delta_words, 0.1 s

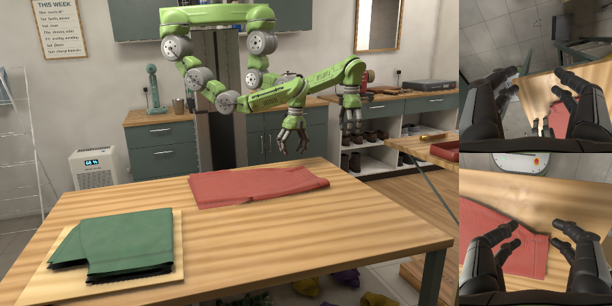R 235 406 1230, -10 99 -2, 94 11 33, 55, tips 18 -35 146, 18 35 147, -18 35 146, -18 -35 147. L 484 339 1262, 0 100 0, -4 0 -100, 60, tips 18 38 147, 18 -38 147, -18 -38 147, -18 38 147. Base. Camera 488, -2 31 95, 100 7 0

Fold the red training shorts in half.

R right 15 down 7 away 1 tipnear 1 cw 5 open 1t500500500i500500500m500500500r500500500 L right 2 tipaway 0 open 1t500499500i500500500m500500500r500500500 B500500500
